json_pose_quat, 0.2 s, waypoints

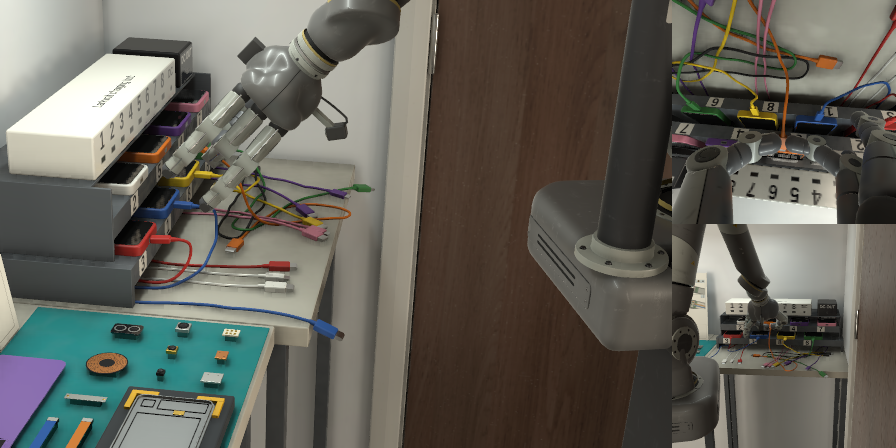R 354 530 960, 25 62 -74, -95 31 -6, 4, tips 0 -15 159, 30 95 176, 0 12 161, -30 95 176. Base. Camera -944 607 1415, 90 -17 -39, -17 -99 4
{"arm": {"position": [0.354, 0.530, 0.960], "rotation": [0.308, -0.555, 0.750, 0.186], "gripper": 0.004, "thumb": [0.000, -0.015, 0.159], "index": [0.030, 0.095, 0.176], "middle": [0.000, 0.012, 0.161], "ring": [-0.030, 0.095, 0.176]}, "base": [0.000, 0.000, 0.000]}

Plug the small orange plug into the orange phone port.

{"arm": {"position": [0.354, 0.524, 0.959], "rotation": [0.291, -0.558, 0.762, 0.155], "gripper": 0.000, "thumb": [0.000, 0.002, 0.148], "middle": [0.000, -0.012, 0.145]}}
